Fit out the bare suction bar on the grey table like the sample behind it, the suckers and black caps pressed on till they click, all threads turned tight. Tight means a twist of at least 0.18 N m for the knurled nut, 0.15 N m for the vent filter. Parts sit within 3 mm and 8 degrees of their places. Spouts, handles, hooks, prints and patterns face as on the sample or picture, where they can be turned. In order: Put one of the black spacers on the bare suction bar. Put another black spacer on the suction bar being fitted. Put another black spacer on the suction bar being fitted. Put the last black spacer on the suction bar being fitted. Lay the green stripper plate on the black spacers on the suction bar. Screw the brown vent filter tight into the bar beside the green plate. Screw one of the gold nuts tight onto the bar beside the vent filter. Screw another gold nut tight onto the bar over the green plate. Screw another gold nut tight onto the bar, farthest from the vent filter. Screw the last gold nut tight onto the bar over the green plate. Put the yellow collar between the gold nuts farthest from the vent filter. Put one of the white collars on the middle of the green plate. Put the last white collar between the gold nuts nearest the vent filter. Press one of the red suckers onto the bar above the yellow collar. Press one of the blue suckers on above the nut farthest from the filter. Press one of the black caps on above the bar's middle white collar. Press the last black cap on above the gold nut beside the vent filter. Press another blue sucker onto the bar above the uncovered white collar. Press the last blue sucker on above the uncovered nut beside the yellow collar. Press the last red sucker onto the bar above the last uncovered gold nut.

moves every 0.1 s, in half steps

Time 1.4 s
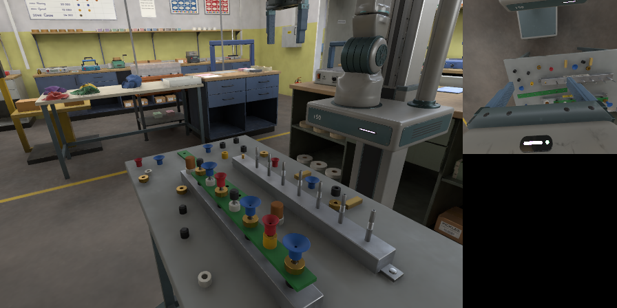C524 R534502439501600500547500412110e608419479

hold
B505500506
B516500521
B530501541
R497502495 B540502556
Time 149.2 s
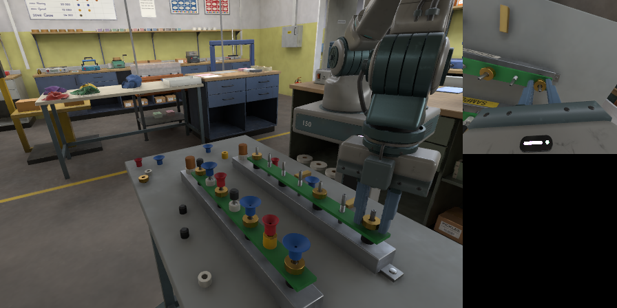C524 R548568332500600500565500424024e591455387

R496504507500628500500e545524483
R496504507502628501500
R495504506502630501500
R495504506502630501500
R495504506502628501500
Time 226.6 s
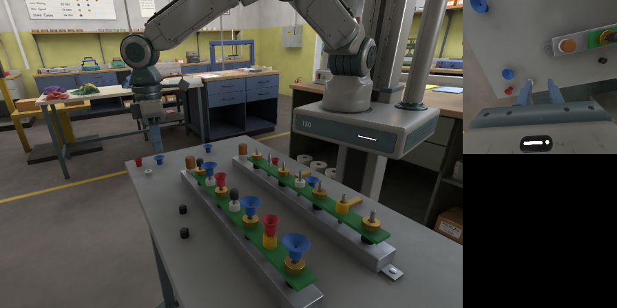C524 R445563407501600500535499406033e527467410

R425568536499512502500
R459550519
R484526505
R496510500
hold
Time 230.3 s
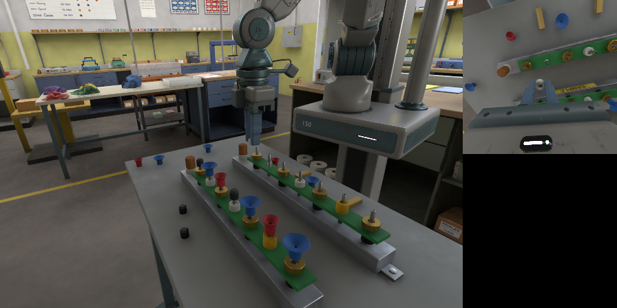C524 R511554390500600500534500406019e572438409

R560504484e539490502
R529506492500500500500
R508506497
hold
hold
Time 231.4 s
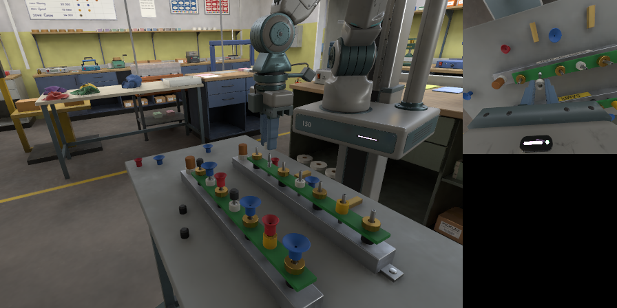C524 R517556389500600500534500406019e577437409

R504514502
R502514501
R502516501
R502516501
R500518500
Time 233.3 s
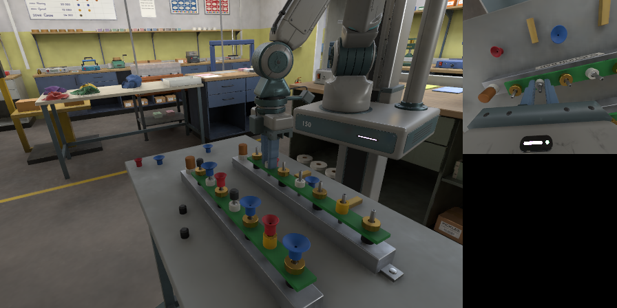C524 R518568389500600499534499406019e571442404

R500500500500500500510
hold
hold
hold
R500496500
R500484500
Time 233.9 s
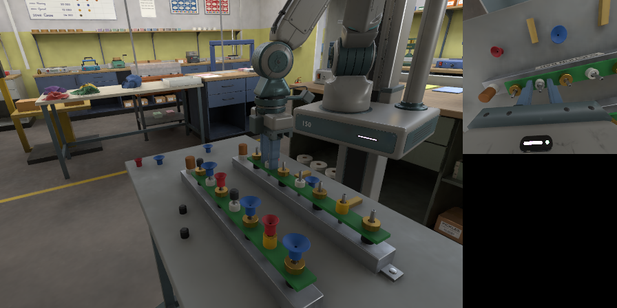C524 R518568389500600499534499406029e571442404

R501468503
R500454504
R503454515500496500507
R510470537500490500500
R521494565500484500500
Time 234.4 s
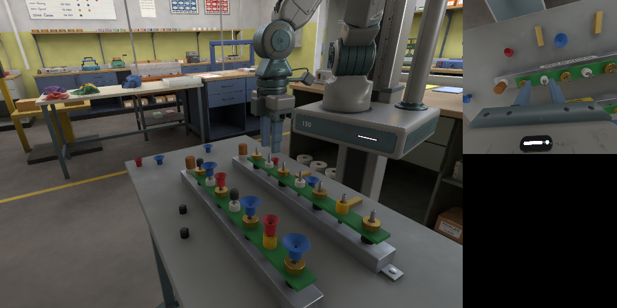C524 R519559394500600499538499408036e575436411

R527514592500478500500
R530530603503476499500
R527548595503478499500
R521554572502482501500
R513542540500490500500
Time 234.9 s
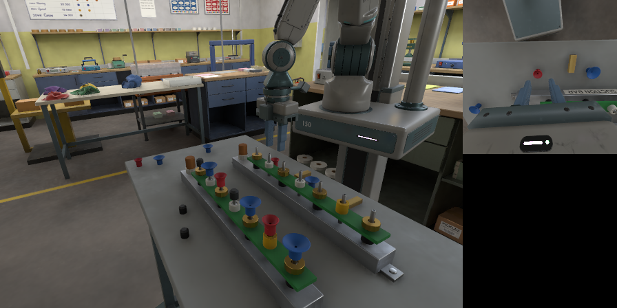C524 R526569415500600500554500416036e567432420

R506524519500496500500
Re494506490
R500504500
hold
hold
hold
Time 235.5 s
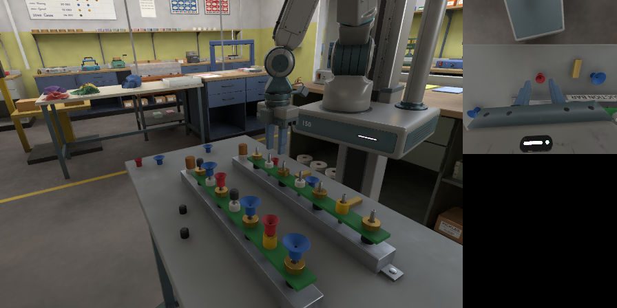C524 R526571417500600500555499416036e564433419

hold
R500508500
R498520499
R499532497
R501538498
R500536500
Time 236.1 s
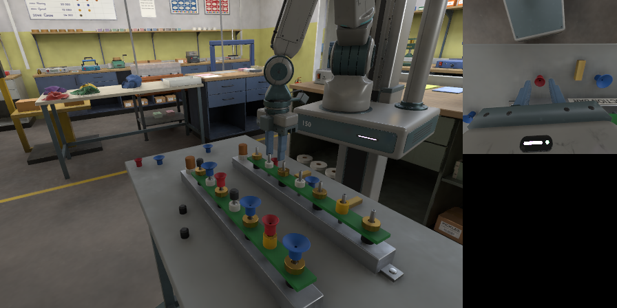C524 R526577416500600500555500416036e559437418

R500530500
R500518500
R500508500
R500502500
hold
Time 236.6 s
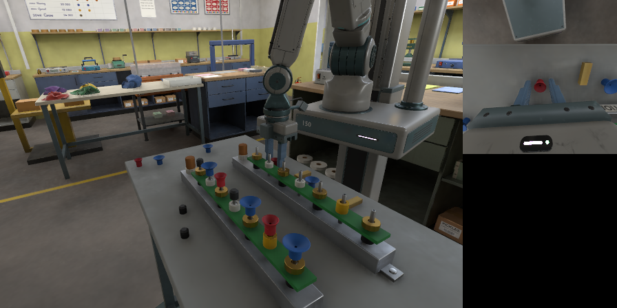C524 R526581416500600500555500416036e554439417

hold
R500500500500500500483
hold
hold
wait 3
R500486496
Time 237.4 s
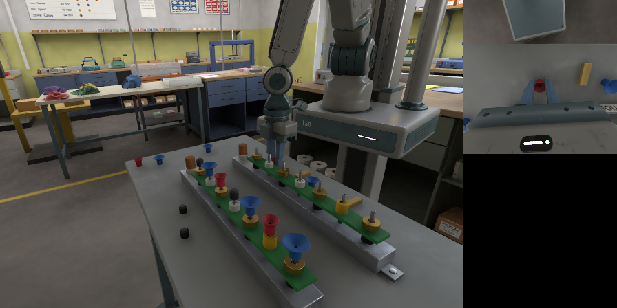C524 R526581416500600500555500416022e554439417

R503466486
R509434455e583466500
R516408425
R522394397
R527398379
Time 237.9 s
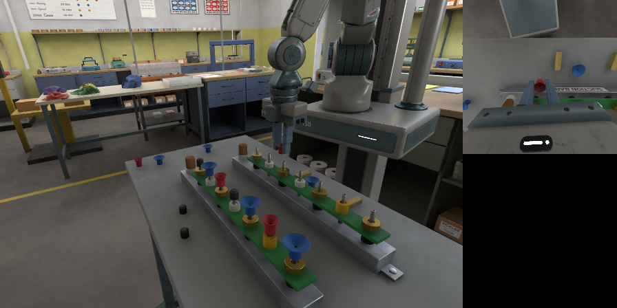C524 R529564403500600499555499416022e574432418

R528426368
R529456366
R529482366500502500500
R529494366
R529502369
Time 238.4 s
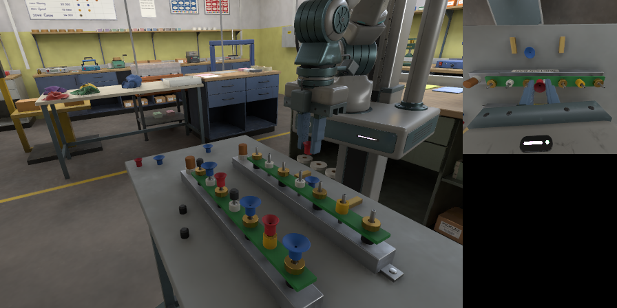C524 R535552373500600500554500416022e587435410

R528502371e524548436
R525502387
R521502407
R512504446
R505506473
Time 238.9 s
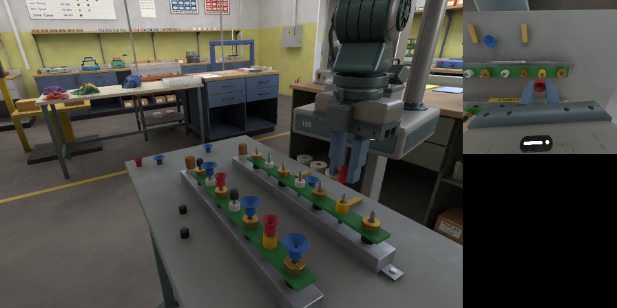C524 R541553343500600500554500416022e591445397

R501506494
hold
hold
hold
hold
R501506503
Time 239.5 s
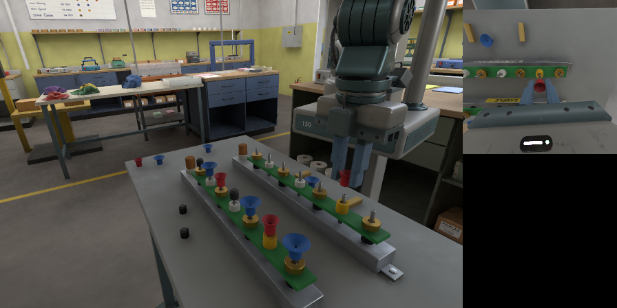C524 R541554343500600500554500416022e591446396

R503512504499500502500
R503518504
R504522502
R502522501
R502518501500500500490
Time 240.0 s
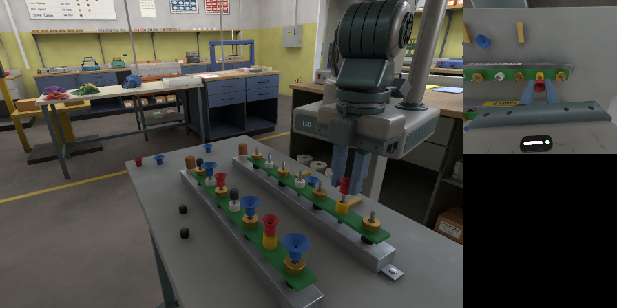C524 R542558343499600500554500416022e591447395

R500516500
R500514500
R500516500
R500516500
R500518500
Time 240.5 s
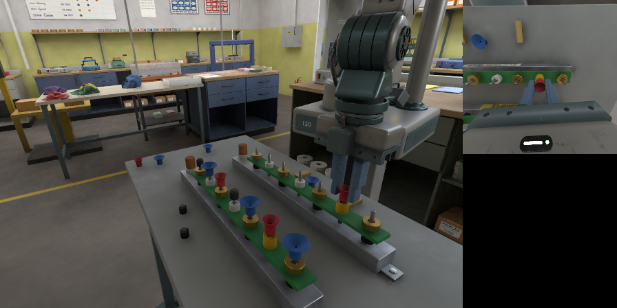C524 R542561343499600499554500416021e590449394

R500524500
R500528500
R500530500
hold
hold
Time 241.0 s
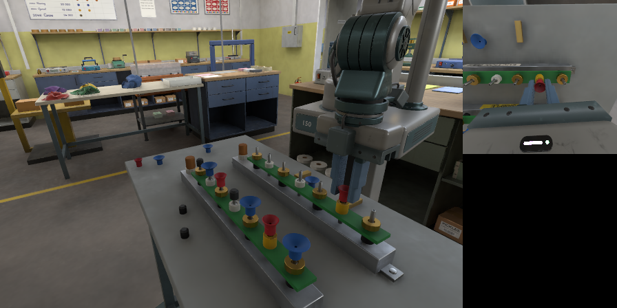C524 R542562343499600499554499416021e590449393

R500532500
R500536500
R500540500
R500546500
R497504496500500500500
